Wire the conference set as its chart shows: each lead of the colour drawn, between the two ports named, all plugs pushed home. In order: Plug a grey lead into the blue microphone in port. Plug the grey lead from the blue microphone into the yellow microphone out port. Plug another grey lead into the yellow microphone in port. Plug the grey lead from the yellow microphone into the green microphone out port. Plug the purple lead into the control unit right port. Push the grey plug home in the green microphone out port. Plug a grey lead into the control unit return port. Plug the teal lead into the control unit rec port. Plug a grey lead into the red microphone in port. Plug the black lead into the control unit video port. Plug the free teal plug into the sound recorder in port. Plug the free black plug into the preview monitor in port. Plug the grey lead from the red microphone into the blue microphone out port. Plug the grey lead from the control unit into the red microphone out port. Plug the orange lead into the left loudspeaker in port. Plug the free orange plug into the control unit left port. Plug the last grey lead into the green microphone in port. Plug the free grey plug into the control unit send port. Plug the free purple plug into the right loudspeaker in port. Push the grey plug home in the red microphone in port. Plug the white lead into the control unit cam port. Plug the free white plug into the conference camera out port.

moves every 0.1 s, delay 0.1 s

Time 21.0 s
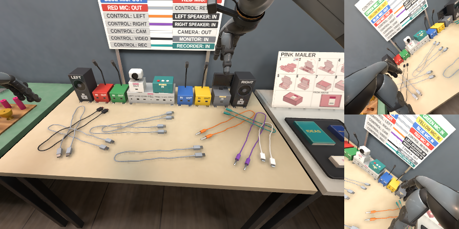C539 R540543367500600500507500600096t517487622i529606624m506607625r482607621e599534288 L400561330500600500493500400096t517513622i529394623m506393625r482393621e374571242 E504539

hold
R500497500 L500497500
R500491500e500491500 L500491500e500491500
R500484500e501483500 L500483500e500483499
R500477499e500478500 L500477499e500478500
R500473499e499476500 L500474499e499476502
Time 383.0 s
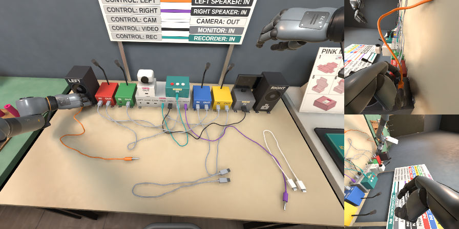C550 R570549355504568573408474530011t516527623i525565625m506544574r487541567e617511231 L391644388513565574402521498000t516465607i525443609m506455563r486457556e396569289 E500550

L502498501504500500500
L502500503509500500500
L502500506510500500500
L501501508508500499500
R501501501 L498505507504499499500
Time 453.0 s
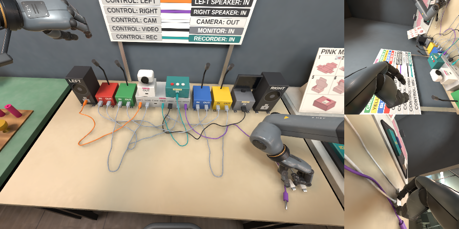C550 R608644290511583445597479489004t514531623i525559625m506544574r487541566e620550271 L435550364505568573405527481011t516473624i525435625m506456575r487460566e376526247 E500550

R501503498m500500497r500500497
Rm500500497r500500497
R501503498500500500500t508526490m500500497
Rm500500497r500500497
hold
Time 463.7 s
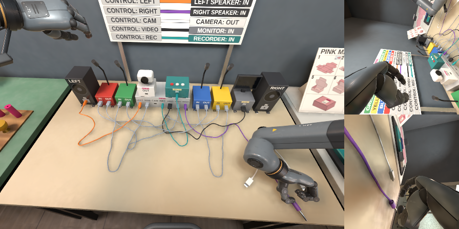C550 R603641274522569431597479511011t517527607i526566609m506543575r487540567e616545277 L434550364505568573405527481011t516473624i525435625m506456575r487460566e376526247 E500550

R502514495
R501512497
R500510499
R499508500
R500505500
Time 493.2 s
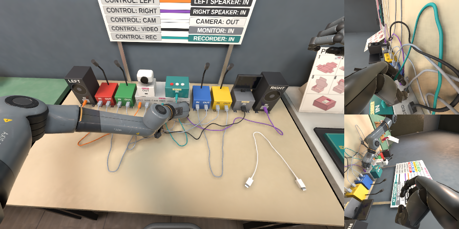C550 R602550348504568573408473530009t517529607i526564609m506544575r487540567e620522222 L508639372492560580400494495004t515468623i525438625m506456575r487460567e415566303 E500550

L501466485e493472502
L502464488e495471502
L502467490e497472502
L501474492
L500485496
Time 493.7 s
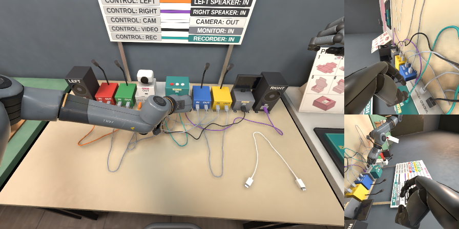C550 R602550348504568573408473530009t517529607i526564609m506544575r487540567e621522222 L509621365492560580400494495005t517469623i525438625m506456575r487460567e411552304 E500550

hold
hold
hold
hold
Rt500497505i500504506
Rt499486513i501517514
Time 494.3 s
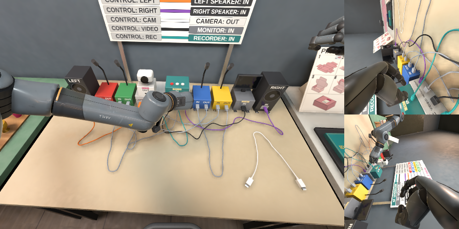C550 R602549348504568573408473530009t517529607i526564609m506544575r487540567e621522222 L509617364492560580400494495005t517469623i525438625m506456575r487460567e411548304 E500550

Rt500472516i503532515
Rt501467510i503532508
Rt501472502i502523500
hold
hold
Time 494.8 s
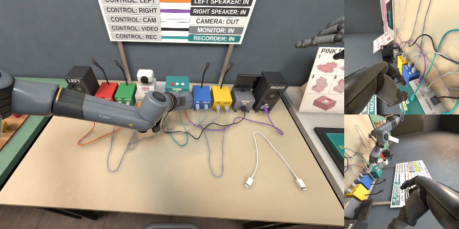C550 R602549348504568573408473530066t517491623i529603624m506544575r487540567e621522222 L509617364492560580400494495005t517469623i525438625m506456575r487460567e411548304 E500550

hold
R497512494500495500500t500502500i499493501 L512487499501503495500
R494526486500490501500t500507501i499487501 L524474498502507491500
R492537481500486501500t500512502i499485501 L529466498502508488500
R491543478499483501500t500515501i499487500 L530462498503509487500
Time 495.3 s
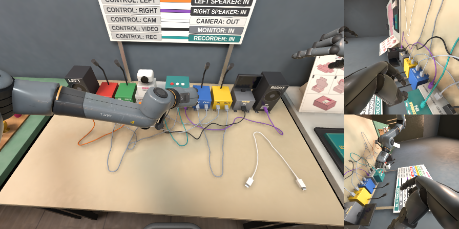C550 R600557345497568573406473521061t517492623i528595625m506544575r487540567e621523221 L516610363502559581400503501005t517469623i525438625m506456575r487460567e411549304 E500550

R491545477499482501500t500514500i499487500 L528460498503510487500
R491545478499482501500t500511500i499488500 L525458498503510487500
R490544478498482501500t500511500i499488500 L522455497504510487500
R490541479498482501500t500512500i499488500 L519454495505510488500
R492536481498482501500t499510500i499490500 L515453494505510489500
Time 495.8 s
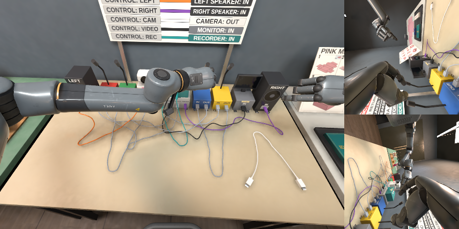C550 R594581332472569567405472489031t517512624i526575625m506544575r487540567e622524224 L531586362530550581405526519005t517469623i525438625m506456575r487460567e410554303 E500550

R493532483498481501500t500508500i500495500 L511452494505511489500
R493529484498481500500t500508500i500497500 L507451495506511490500
R493525486499482500500t500505499i499491498m500500499r500500499 L502451496506510491500
R493521487499482500500t499500500i500499500m500500501r500500501 L496451495507509491500
R494519487498482500500t500501500i500499500r500500501 L491451495507509492500
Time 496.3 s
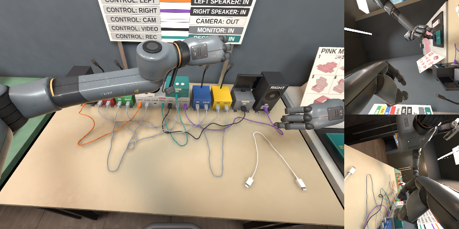C550 R589598323450570552415471457013t517524623i525563624m506544574r487540566e624527235 L536559359554534577417540540005t517469623i525438625m506456575r487460567e409558302 E500550

R494517488498482500500t501512498i500492498m500500499r500500499 L485452496507508494500
R495516489498482500500t500503500i500502500m500500499r500500499 L479455498508507496500
R495514490498481500500m500499500e499507524 L472459500508505497500
R494512491499481500500m500500501r500500501e498506524 L465464503507503499500
R494511492499482499500e497506523 L460470505506502501500
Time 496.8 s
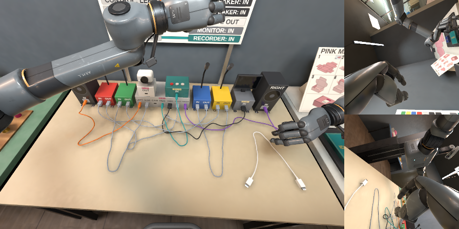C550 R585607316435571529435469431011t517527623i525566624m506543575r487540566e625533248 L525534358565519573427539555005t517469623i525438625m506456575r487460567e403557298 E500550

R495511491499482499500t500499500e496506522 L456475507505500502500e479488483
R495508491499481499500 L453481509504497503500e478487481
R495507492499482499500 L452488511502495504500e478486479
R495507493499482499500 L452493511500494505500e479486477
R495507493499482499500 L452496511499493505500
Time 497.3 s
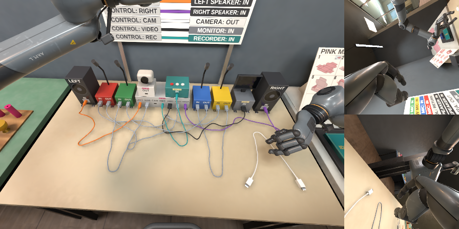C550 R582612311431572505462469413013t517526623i525567625m506544575r487540567e623536260 L500524363561517577422531555005t517469623i525438625m506456575r487460567e391550288 E500550

R495507493498482499500 L451499511498493505500
R495506493499482499500 L451502510497492504500
R494507493499481499500 L451505509495491504500
R494507492499481499500 L451507507494491504500
R494508492499482499500 L451508506494491504500
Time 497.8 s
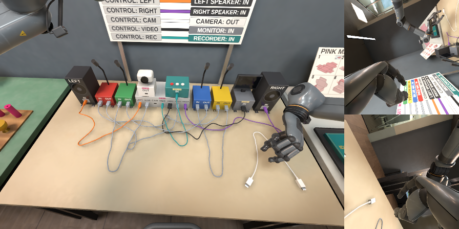C550 R579616306435573478494467406013t517526623i525567625m506544575r487540567e620539270 L472525369547527584413527541005t517469623i525438625m506456575r487460567e381543274 E500550

R494508492500482499500 L451510504494491503500
R494510491500482499500 L452512503493491503500
R493511491499482499500 L452513501492491502500
R493514491499481499500 L452514499491490502500
R493517490500482499500 L453515498491490502500
